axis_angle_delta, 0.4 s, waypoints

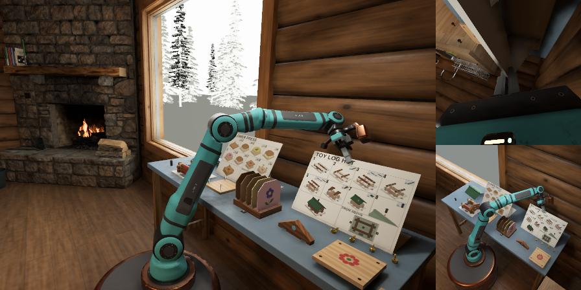R 667 -516 257, -41 -62 -67, 87 -6 -49, 3. Base. Camera -448 -938 540, 63 74 -21, 76 -64 3

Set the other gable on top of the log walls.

position: 0.6 10.2 0.1; rotation: 0.54 -0.36 -0.76 0.7; gripper: 0.0
